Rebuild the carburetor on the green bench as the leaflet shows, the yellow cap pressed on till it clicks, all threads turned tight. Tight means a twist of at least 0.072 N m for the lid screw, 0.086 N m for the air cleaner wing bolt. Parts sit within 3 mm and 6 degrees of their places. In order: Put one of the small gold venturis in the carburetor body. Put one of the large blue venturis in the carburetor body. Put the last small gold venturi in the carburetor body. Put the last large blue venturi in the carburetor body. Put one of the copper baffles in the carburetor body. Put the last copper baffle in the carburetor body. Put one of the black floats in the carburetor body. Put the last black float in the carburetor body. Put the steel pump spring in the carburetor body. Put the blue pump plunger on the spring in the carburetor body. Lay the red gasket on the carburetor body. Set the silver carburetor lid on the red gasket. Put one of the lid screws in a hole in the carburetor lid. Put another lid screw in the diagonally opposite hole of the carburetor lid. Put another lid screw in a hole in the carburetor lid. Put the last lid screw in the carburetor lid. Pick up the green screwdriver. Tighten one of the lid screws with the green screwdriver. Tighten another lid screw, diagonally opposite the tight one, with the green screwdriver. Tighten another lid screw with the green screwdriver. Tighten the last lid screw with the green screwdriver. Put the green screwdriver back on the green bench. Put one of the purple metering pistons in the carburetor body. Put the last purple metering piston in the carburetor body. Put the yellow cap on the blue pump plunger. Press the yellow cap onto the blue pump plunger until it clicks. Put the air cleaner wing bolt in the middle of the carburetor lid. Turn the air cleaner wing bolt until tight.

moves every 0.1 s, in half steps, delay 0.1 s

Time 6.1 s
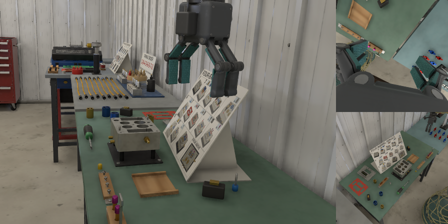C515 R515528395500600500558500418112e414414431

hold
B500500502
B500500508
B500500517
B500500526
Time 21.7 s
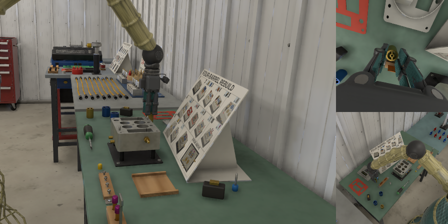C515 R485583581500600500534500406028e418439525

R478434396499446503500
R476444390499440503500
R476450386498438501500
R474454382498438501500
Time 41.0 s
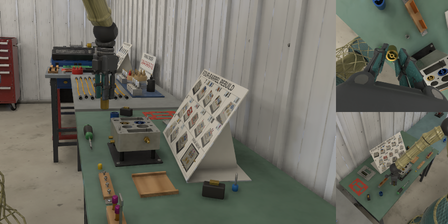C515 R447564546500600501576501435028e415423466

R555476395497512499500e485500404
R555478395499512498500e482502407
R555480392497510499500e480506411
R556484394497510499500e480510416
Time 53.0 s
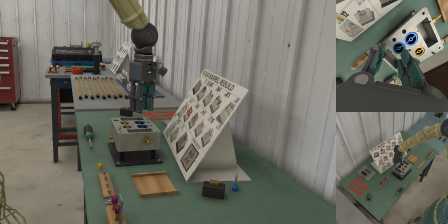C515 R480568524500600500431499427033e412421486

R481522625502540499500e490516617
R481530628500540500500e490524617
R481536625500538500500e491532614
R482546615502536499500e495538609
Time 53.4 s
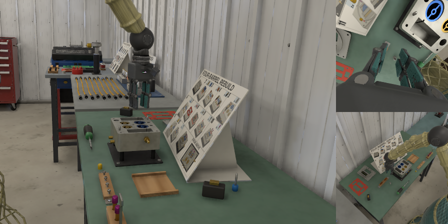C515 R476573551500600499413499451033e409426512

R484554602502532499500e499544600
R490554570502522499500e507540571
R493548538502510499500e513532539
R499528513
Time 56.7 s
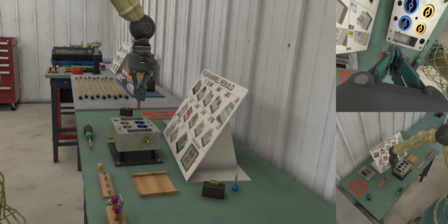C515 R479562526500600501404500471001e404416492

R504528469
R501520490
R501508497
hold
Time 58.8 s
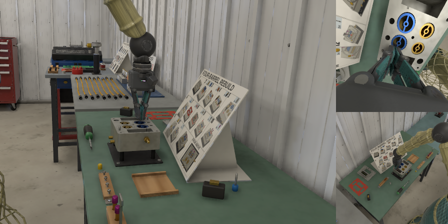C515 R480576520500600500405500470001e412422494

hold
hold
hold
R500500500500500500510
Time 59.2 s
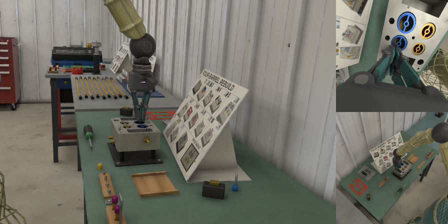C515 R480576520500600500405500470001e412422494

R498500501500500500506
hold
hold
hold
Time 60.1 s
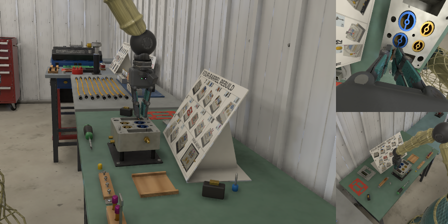C515 R480571523500600500404500470012e409420496

R495514609e502520572
R496530611500502500500e510530576
R492548597
R494560581
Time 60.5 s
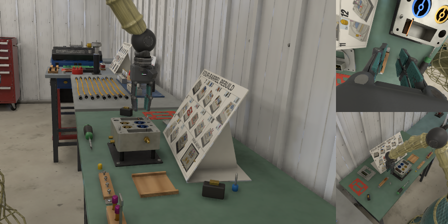C515 R479574546500600499404500471033e410426512

R498560553
R499548524
R499524506
R499506498
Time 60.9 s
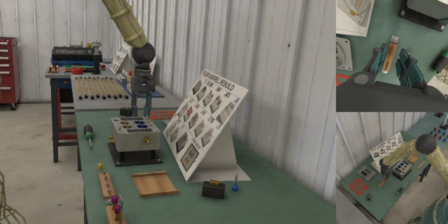C515 R478586556500600500404500471033e414433520

R499500498
hold
R500502500500500500483
R499512498
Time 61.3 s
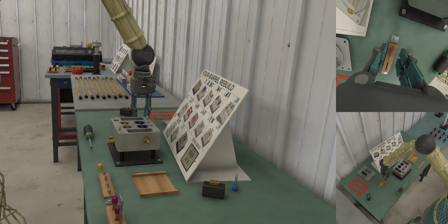C515 R478586556500600500404500471033e414433520

R499522498
R500526500
R500522500
R500510500
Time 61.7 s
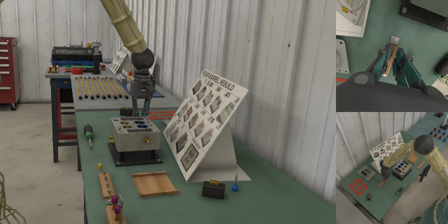C515 R478591556500600500404500471016e417436521

hold
R500500500500500500484
hold
hold
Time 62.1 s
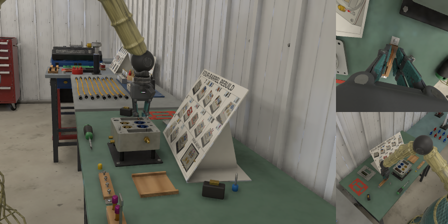C515 R478592556500600500404500471011e417436522

hold
hold
hold
R500474500
R501448497e477468479
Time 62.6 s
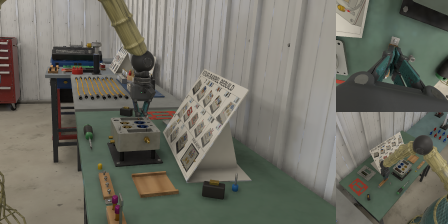C515 R478591556500600500404500471001e416435521

R502418485e467454462
R503404467e459446450
R511404441e461446434
R515416418e468452423
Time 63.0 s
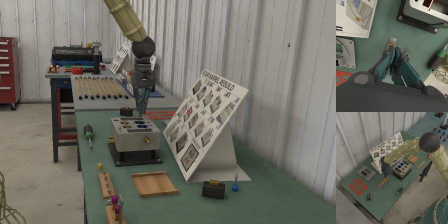C515 R479573551500600500404500471001e408424510

R516436398e479462417
R520450388e486470417
R521462383
R520472381
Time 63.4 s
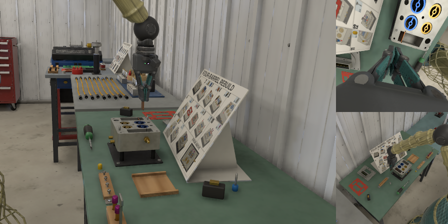C515 R483560528500600501404500471001e404417491

R521484379
R521494379e505496421
R520512384
R518528397
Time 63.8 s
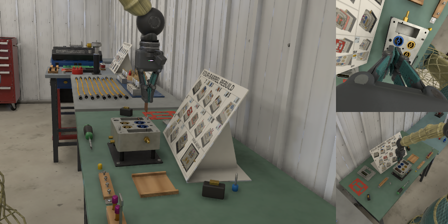C515 R487557502500600501404500471001e405416474

R513540433
R505542471
R500528493499498498500
R500510500
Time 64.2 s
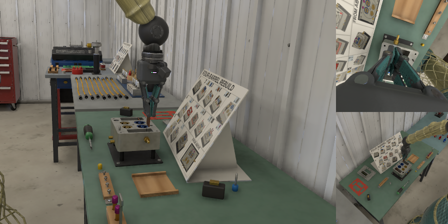C515 R490565489500600500404500471001e410419470

R499500498500500500500
R499500503
R500500504
hold
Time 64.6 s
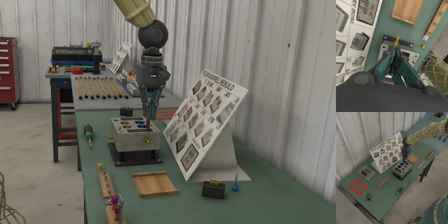C515 R489566489500600500404500471001e410419470

R500502500
R500508500
R499512503
R499508503
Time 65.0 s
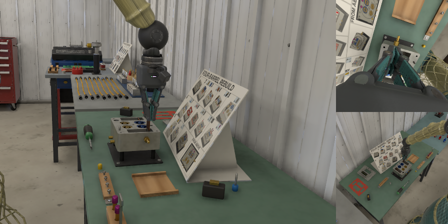C515 R490567489500600500404500471001e411420471

hold
hold
R500510500
R500522500
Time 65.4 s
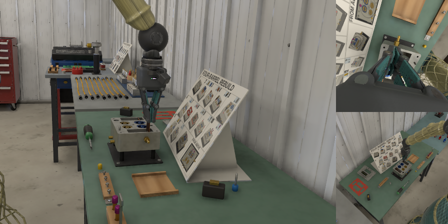C515 R489568490500600500404500471001e412420471

R500526500
R500526500e518512498
R498524501e515512498
R498520501e513510501
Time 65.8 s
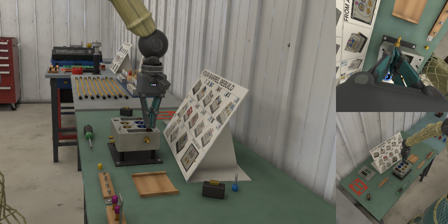C515 R490574489500600500404500471001e416423471

R498512501e508506502
hold
R500500500
hold
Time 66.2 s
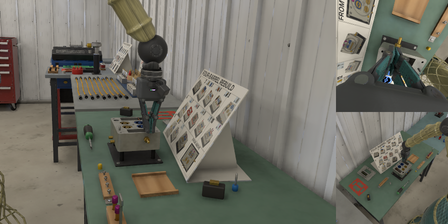C515 R489576489500600500404500471001e417424471

R501500502500500500510
R499498503500500500506
hold
R500502500
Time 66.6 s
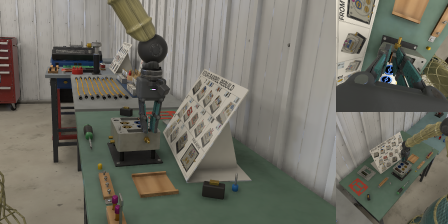C515 R489576490500600500404500471012e417424471

hold
hold
hold
R499480506
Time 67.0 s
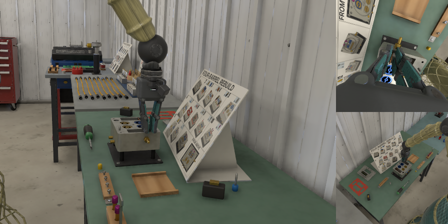C515 R489576490500600500404500471012e417424471

R496460519499496498500
R486456553497484499500
R477466588494472499536e474482545
R475480610493452497500
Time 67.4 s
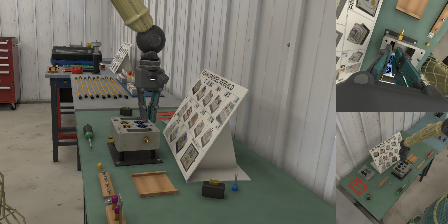C515 R487568500501600498408500460013e411420477

R472490617492436495500
R469496616491430494500
R469500616493428493500e490500551
R471502620495426492500e494504544
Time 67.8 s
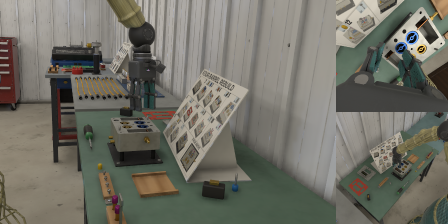C515 R480567526508599494440500420048e407418490

R473504619496426490500e496506543
R474506620496426490500e498508542
R472508621498426489500e502510537
R473510619501426490500
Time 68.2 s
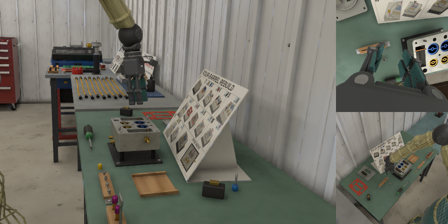C515 R474568552518598498492499400048e407420500

R473512619504426491500
R473512619505426490500
R471514620505428490500
R471516620508428490500e543534508
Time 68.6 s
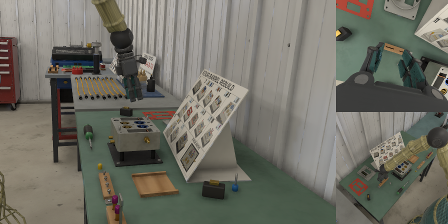C515 R468570578524596511546499411048e410424507

R473520619509426492500e562546497
R474522617510426494500
R472526617511430495500
R471532612510442496500
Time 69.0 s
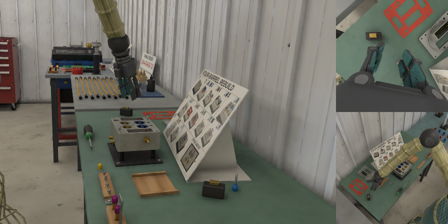C515 R462575604518594528585499448048e424436508

R476538602508458497500
R485540573506478499500
R490538541504492500500e521538529
R496522517503498501500e512520511
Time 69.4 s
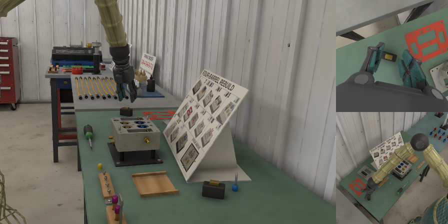C515 R458583621513593535594499466048e431448515

hold
hold
hold
R502510499500504500500
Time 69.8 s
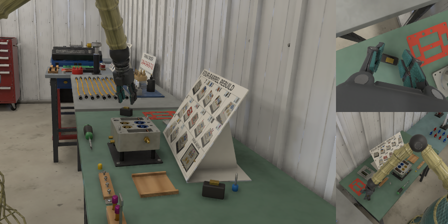C515 R457584621513593535594500466048e432448516

R503520498500506500500
R500522500
R498518501
hold
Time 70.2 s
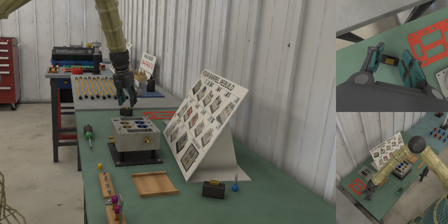C515 R458588621513593535593500464048e431449520

R502504499
hold
R500500500500500500460
R498500501500500500460
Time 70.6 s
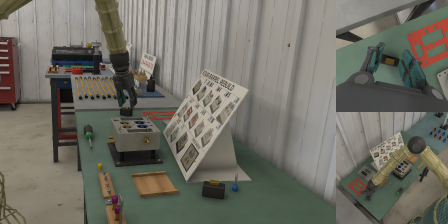C515 R458589621513593535593500464042e431449520

R498500501500500500460
R500500500500500500477
hold
hold
hold
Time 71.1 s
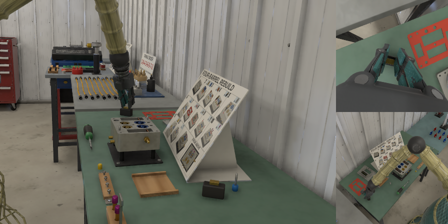C515 R458589621513593535593500464023e431449520

hold
R500474486
R503448467500496500500
R508432434500488500500
R513436404500482500500e538486354
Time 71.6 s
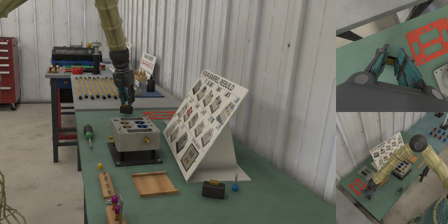C515 R458582616513593535594500466023e432444508

R515444389499476503500e543502331
R517450383499474503500e538514327
R515454380498472501500e530524326
R515458377500472500500e520534325
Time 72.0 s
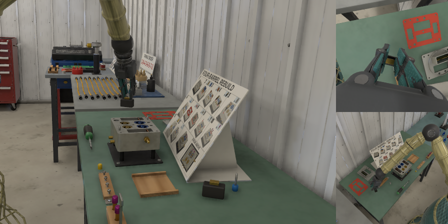C515 R462570592507593537599500483023e439446472

R516464374499472503500e511542328
R517466372499472503500e500548335
R517468372498472501500e490552341
R515472373498472501500e481554349
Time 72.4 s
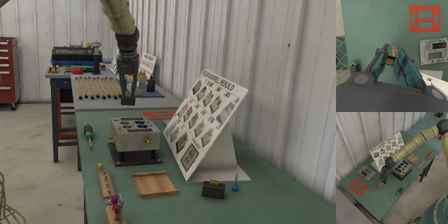C515 R465562565499592538600500504023e439455435

R516476374498472501500e474556360
R518480373498474501500e466558370
R517492376498478501500e462556382
R515506384498482501500
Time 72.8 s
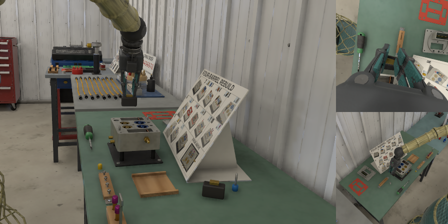C515 R469557537492593537597500523023e432468407

R511522420498488501500
R505536459
R501528487
R501510497
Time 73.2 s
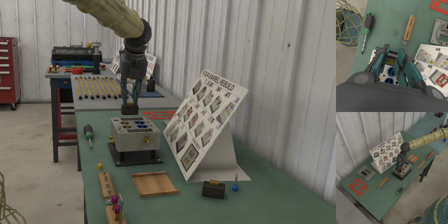C515 R470563522488593536596501529023e429474398

hold
hold
R499500503
R499500503
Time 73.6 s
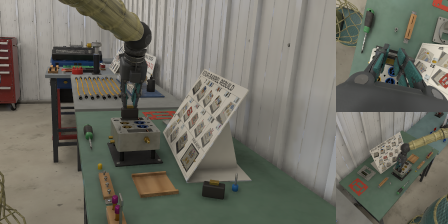C515 R471563522489593536596500529023e429473398

hold
R499500503
hold
hold
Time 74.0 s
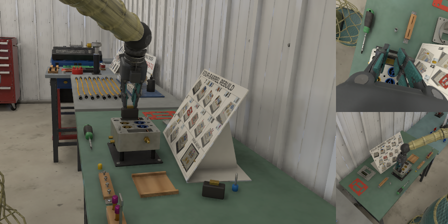C515 R471563522489593536596500529023e429473398

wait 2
R500502500
R500508500
R500510500
R499508503
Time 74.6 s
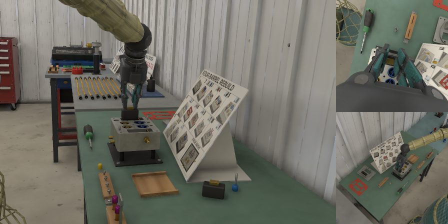C515 R471565522489593536596500529023e430474398

R499502503
hold
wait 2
R500500500
R499500498
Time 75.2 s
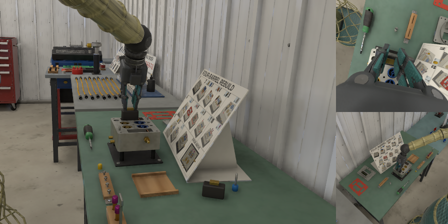C515 R471565522489593536596500529023e430474399

hold
hold
R500500500
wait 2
R500514500
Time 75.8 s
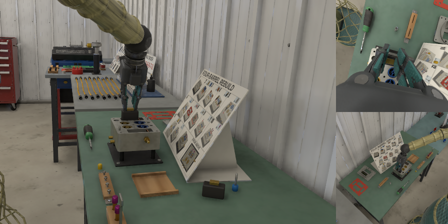C515 R471565522489593536596500529023e430474398

R498530501
R498538501e511516503
R500538500e512520500
R500530500
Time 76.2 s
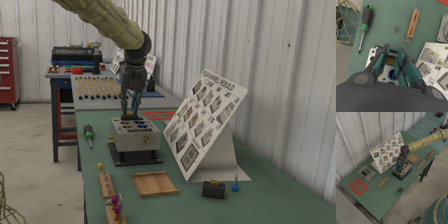C515 R471572522488593535596501529023e432477399

R498522501
hold
R499502503
hold
